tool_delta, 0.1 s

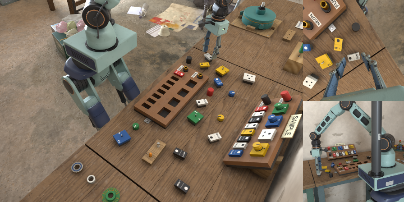R 311 722 1010, 0 100 0, -50 0 87, 60. Base. Camera 777, 1 74 68, 100 -2 0

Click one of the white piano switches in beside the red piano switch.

R499501511500500501500 B500500500
